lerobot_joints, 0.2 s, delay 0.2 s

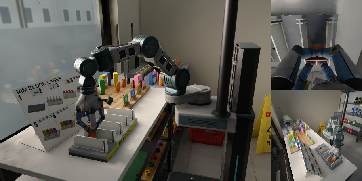R joints -47 -8 40 66 4 73 9, 457 513 974, 2 -1 -100, 74 67 1, 3, tips 0 -10 156, 11 0 156, 0 12 156, -13 0 156. Torso joints 596. Base. Camera 5 1202 1395, 32 -89 -31, -94 -33 -4
{"j1.pos": -47.2, "j2.pos": -8.0, "j3.pos": 40.3, "j4.pos": 66.5, "j5.pos": 4.0, "j6.pos": 72.8, "j7.pos": 9.0, "grip.pos": 2, "thumb_x.pos": 0.0, "thumb_y.pos": -9.9, "thumb_z.pos": 155.9, "index_x.pos": 10.7, "index_y.pos": 0.0, "index_z.pos": 155.6, "middle_x.pos": 0.0, "middle_y.pos": 12.2, "middle_z.pos": 156.3, "ring_x.pos": -12.8, "ring_y.pos": 0.0, "ring_z.pos": 156.4, "t1.pos": 595.7, "forward.pos": 0.0, "left.pos": 0.0, "turn_left.pos": 0.0}

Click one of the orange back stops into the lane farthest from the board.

{"j1.pos": -47.2, "j2.pos": -8.1, "j3.pos": 41.1, "j4.pos": 67.3, "j5.pos": 4.1, "j6.pos": 71.3, "j7.pos": 9.2, "grip.pos": 0, "thumb_x.pos": -1.0, "thumb_y.pos": 14.1, "thumb_z.pos": 139.8, "index_x.pos": -23.7, "index_y.pos": 0.0, "index_z.pos": 128.1, "middle_x.pos": -3.0, "middle_y.pos": -26.8, "middle_z.pos": 124.3, "ring_x.pos": 26.1, "ring_y.pos": 0.0, "ring_z.pos": 123.5, "t1.pos": 595.7, "forward.pos": 0.1, "left.pos": 0.0, "turn_left.pos": 0.0}
